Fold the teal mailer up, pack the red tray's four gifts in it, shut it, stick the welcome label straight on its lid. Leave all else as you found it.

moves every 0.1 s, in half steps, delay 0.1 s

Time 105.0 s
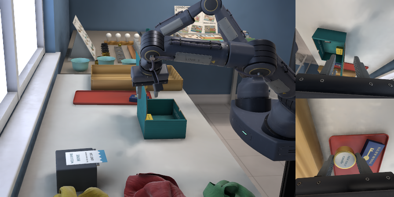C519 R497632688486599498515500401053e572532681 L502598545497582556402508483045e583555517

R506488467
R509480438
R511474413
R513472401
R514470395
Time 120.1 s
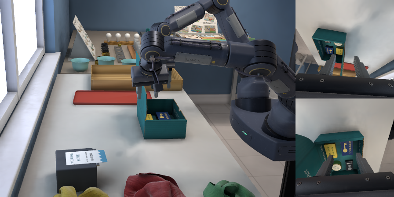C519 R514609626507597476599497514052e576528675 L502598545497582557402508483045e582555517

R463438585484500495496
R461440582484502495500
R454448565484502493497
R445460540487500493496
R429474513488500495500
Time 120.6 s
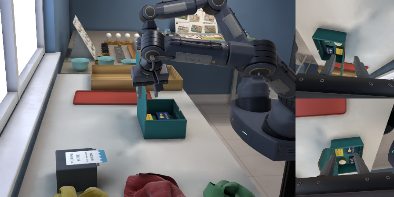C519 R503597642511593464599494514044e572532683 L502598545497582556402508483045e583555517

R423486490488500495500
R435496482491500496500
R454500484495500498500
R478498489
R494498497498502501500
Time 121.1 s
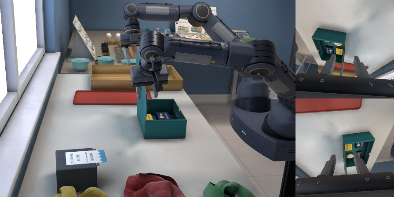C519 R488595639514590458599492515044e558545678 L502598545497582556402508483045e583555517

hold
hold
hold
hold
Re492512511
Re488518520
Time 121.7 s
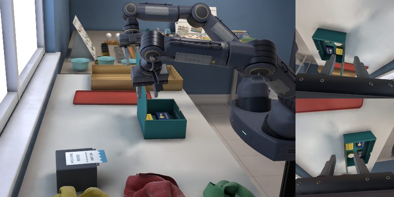C519 R488595639513589457599492514044e558545679 L502598545497582557402508483045e583555517

Re490518524
Re488518520
hold
Re491512505
hold
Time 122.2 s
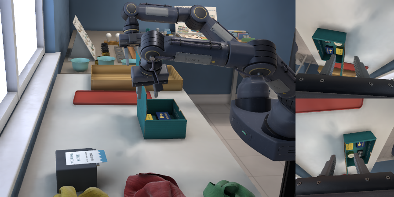C519 R488595639513589457599492514044e557548684 L502598545497582557402508483045e583555517

hold
R502500499500500500497 L501498502500500500496
R505508493 L502506508
R507518487 L501518518500500500493
R511534478500502500500 L501532530
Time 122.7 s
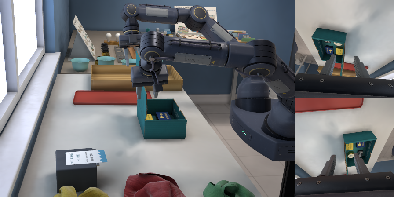C519 R489598637513589457599492514041e557548684 L502600548497582557402508483038e583555517

R511546471500504500493 L499542539501500502493
R510540474 L499536535501500502492
R508526482500502500496 L500524525
R507512492 L501510511
L503504505
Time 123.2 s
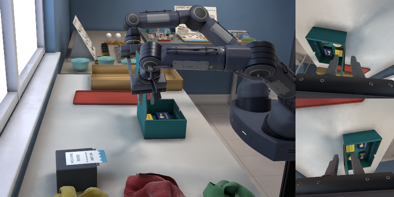C519 R490606632513589457599492512030e557548684 L502607554497582557402508483030e582556516

hold
R500498500500500500493 L503498501500500500493
hold
R503498501500500500493 L502498499500500500493
hold
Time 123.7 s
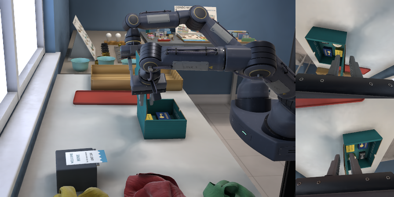C519 R490606632513589457599492512016e557548684 L502608554497582557402508483016e582556516

R503498501500500500493 L503498501498500501494
hold
R502500499500500500497 L503498501500500500497
hold
R503498501500500500497 L503498501500500500497
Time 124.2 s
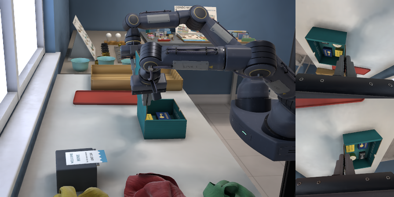C519 R490606632513590457599492512003e557548684 L502608554497582557402508483002e582556516

R507498501501508502500 L505498502500494500500
R510498501501516502500 L508498502498484501500
R514498501503526501500 L514498504497472499500e535476485
R518498499502534499500 L517498506497464499500
R520498498503540501500 L518498508497462499500
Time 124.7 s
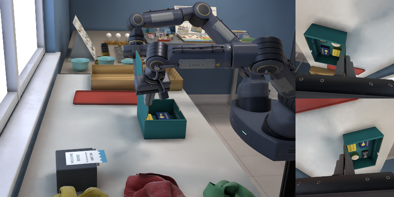C519 R493605632504590457600493494002e563542687 L504607554487583554406508465002e590550514

R520498498503540501500 L518498508497462499500
R519498496503540498500 L518498511496462497500
R518498495503538498500 L518498511496462497500
R517498493504538500500 L516498512496462497500
R518498492504540500500 L515498514496460500500
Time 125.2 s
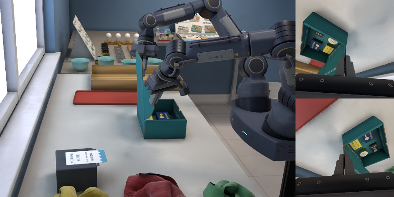C519 R497605631489591460591493459002e573533687 L508607557470584544425507435002e601539516

R517498493504538500500 L515498514496462500500
R516498491504538500500 L513498515496462497500
R515498489504538500500 L512498516496462497500
R515498489504538500500 L512498516497462499500
R514498488503538501500 L510498517497462499500
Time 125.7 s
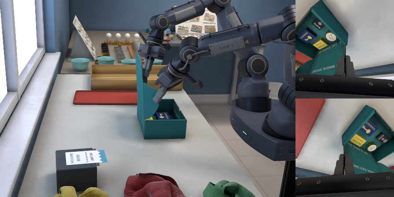C519 R501605629476592469571495430002e580527683 L511607560457586528452505412002e608529525

R514498488503538501500 L510498517497462499500
R514500488503538501500 L508498518496462500500
R515500487502538503500 L511500519497462502500
R515502487501538506500 L511502519497462506500
R515502487500538509500 L511502519497462506500
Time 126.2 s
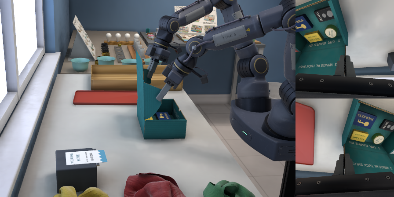C519 R504605625464591481543499410002e586522677 L513607565448585509486501401002e611523536

R515502487500538509500 L509504520498464508500
R515504487499536510500 L510506517499466510500
R520508491496530518500 L515510514499470519500
R525512495494522526500 L520514512499478526500
R527516499493516529500 L524516510498484529500
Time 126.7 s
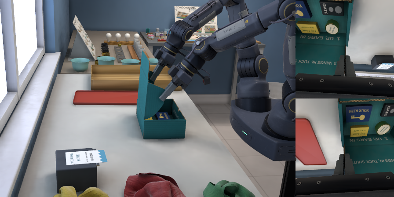C519 R509607622444583492514500401002e593519670 L517609569433574490514500401002e613519548

R525516500494512531500 L523518508498486529500
R521516500495510528500 L519518505497490527500
R517516502496506525500 L515516503498496524500
R515514503497502523500 L513516502497498523500
R516516505498502522500 L512516500497498523500
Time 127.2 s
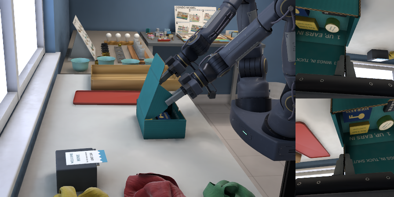C519 R513611622427568491510498401002e602516659 L521613570419557486519502402002e610519553

R515518506498502524500e480506493 L512518500498498524500
R515522506497502527500e459512505 L512520500497498527500
R512520505494502526500e455514493 L510520501497498527500
R510514501496502521500 L510516501497498520500
R506508499498500513514 L507510501498498513500
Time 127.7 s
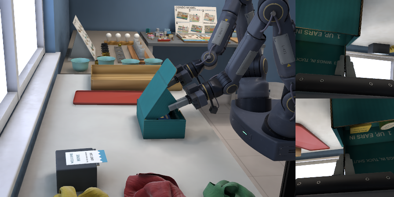C519 R517616623414550490510498401002e594518656 L523618571409538485518503402002e597524557

R504504500498500505500
hold
L502500499500500500500
hold
R502498499
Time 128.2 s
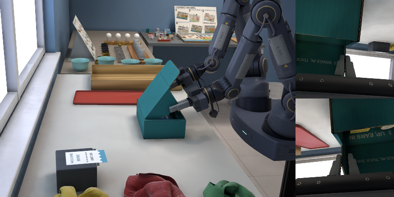C519 R517617623413548490510497401016e593519655 L524619571408535484518503402002e595525558

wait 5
R502498499
hold
hold
R516492500
R531482503
R550470506502498499500
R553464512505498497503
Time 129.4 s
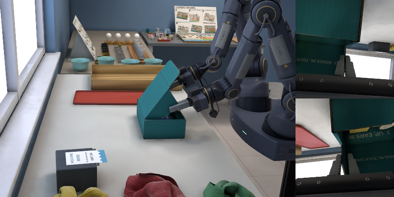C519 R523613623413548489511498401016e598517659 L524619571408535484518503402002e595525558

R532462521513492490500
R509460527521486484505
R493462529522482483500
R491464528522480483507
R489464525525480484500
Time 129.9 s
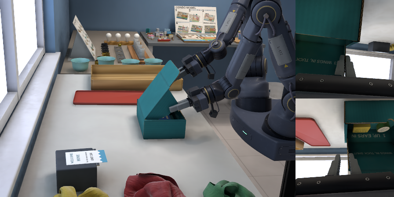C519 R526605629420559488521510403023e611515678 L524619571408535484518503402002e595525558

R488462523525482484500
R487464519524480482504
R484462512524478482500
R478458501525476484506
R474454490527474483500
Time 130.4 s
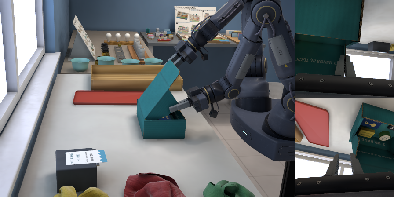C519 R521595634432573489541525412033e614516685 L524619571408535484518503402002e595525558

R474454482525472484506
R473456476522472483500
R474462471522472483505
R477468463522470483500
R484478456521470484506
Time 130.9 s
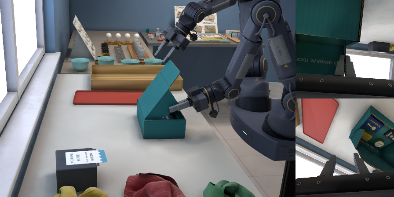C519 R514584628447585491565533431044e606516676 L524619571408535484518503402002e595525558

R491486448518470483500
R496494440517470481506
R498500439517470481500
R502502439516470484504
R508504441514470485500
